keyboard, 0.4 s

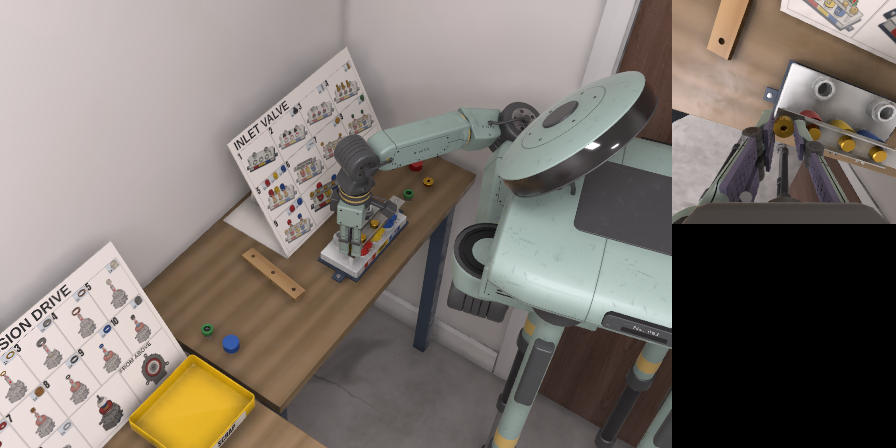R 57 1317 1120, 0 100 0, 27 0 96, 22. Base. Camera 2178, 1 75 66, 100 -2 0

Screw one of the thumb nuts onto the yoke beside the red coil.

> e51 x11
